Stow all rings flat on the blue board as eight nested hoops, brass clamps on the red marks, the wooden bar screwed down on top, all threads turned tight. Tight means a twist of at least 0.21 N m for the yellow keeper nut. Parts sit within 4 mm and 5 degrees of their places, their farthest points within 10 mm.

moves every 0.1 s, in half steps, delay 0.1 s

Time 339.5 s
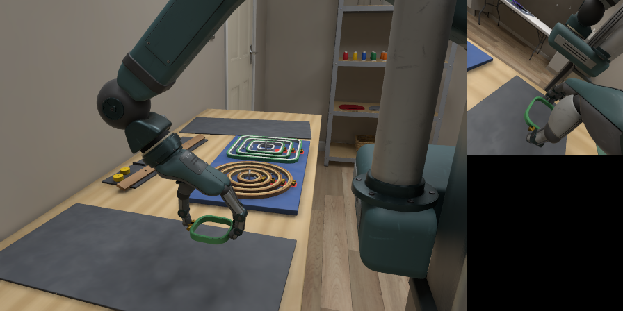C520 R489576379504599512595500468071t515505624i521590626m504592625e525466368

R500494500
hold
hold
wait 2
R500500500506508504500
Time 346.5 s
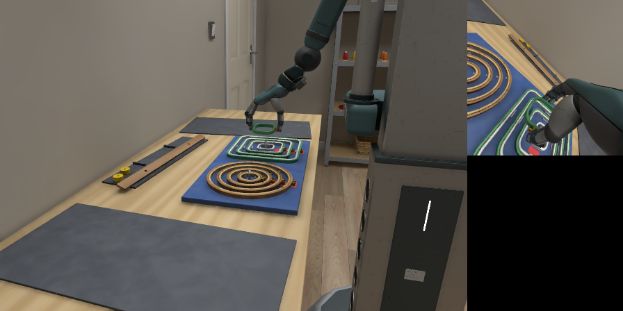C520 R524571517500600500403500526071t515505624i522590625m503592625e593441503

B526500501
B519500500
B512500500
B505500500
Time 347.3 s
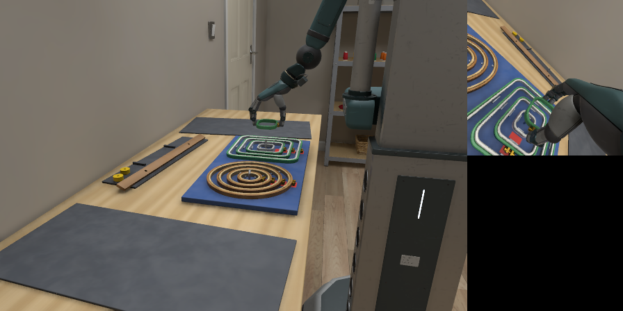C520 R527571530500600500403500525071t515505624i522590625m503592625e596441515

hold
hold
R500512500
R501526502t502516499i499488500m500497500
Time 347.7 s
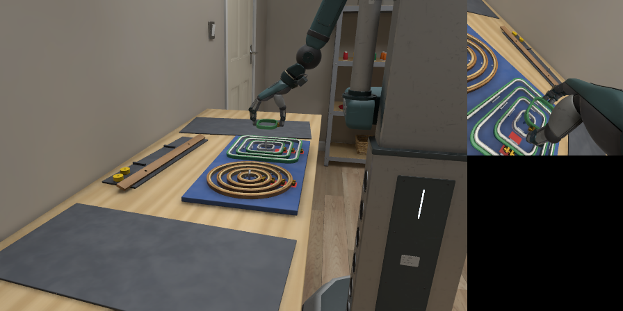C520 R527571530500600500403500525071t515505624i522590625m503592625e596441515

R499544503500502500500
R497556503
R499554503500502500500
R499542503
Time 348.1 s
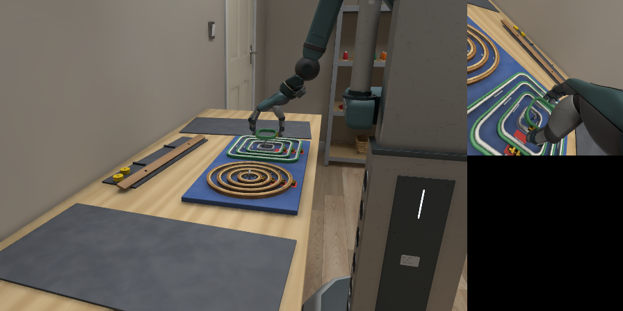C520 R527581530500600500403500526071t516505624i521590625m503592625e588446518

R500534500
R500530500
R500522500
R502514499t501512500i500490500m500498500
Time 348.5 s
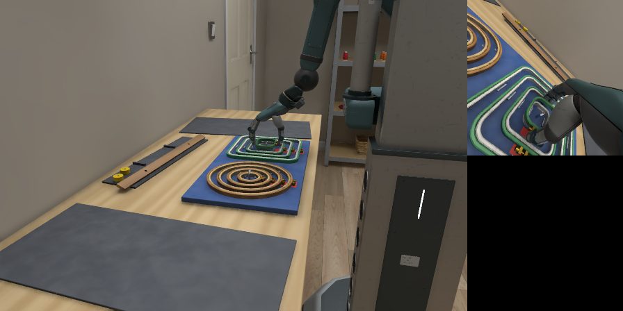C520 R526589530500600500404500526071t516505624i521590625m503592625e580451520

Rt500504500i500497500m500499500
Rt500499500i500501500m500501500
Rt500497500i500503500m500503500
Rt500494500i500505500m500505500
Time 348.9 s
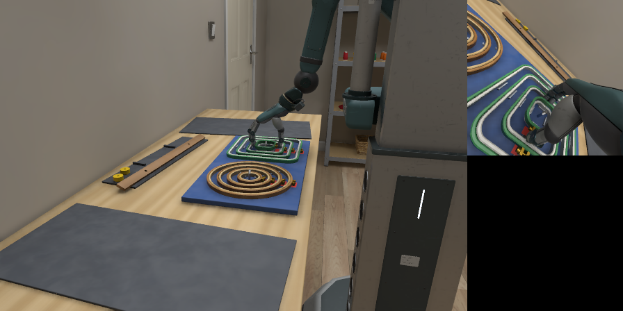C520 R526590530500600500404500526073t515505624i521592625m503593625e579452520

Rt500491500i500505500m500505500
Rt500490500i500501500m501501500
Rt500490499
Rt500489499
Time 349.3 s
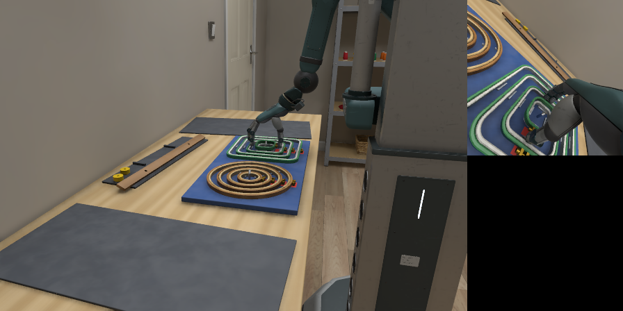C520 R526589530500600500404500526077t516504625i521595625m504597625e579452520

R504492499t499488498i500501500
R504482500500500500500t499493499i500494500m500494500
R499480503501500502500i500488500m500487500
R493486505501500502500t500502500i500488500m500488500
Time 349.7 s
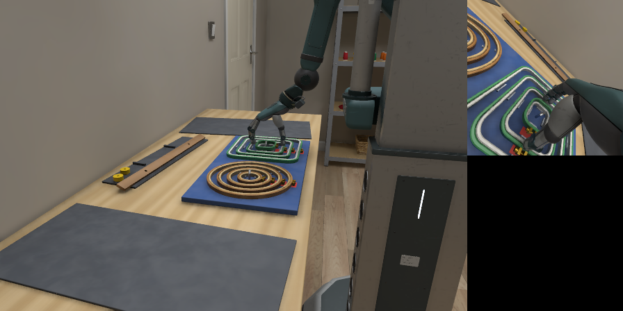C520 R527588530500600500404500527084t515495624i521594625m504595625e581451520

R493494505i500490500m500488500
Rt500510501i500498500m499500500
R500508500t500507500i500496500m500497500
R500516500t500513500m500497500
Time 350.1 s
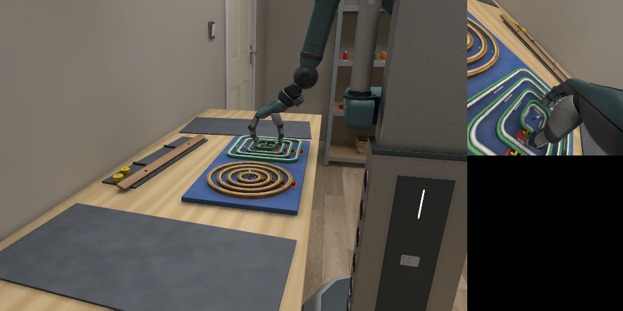C520 R526586531499600500404499527067t515499624i521581625m504581625e582450520

R500520500t500511500
R502520499t500503500i500498500m500499500
R502514499t501505501i500496500
R500508500t501506500i500495499m500498499
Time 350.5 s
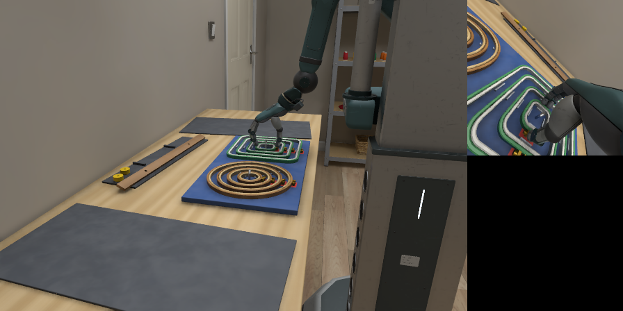C520 R525589531499600500404499527057t515507624i521578625m504581625e579453521

Rt501508500
Rt501509500i500495500m500498500
Rt501510500i500494500m500497500
Rt501511500
R502504499t501512500i500493499
R502492499t501514500i500492499m500496500
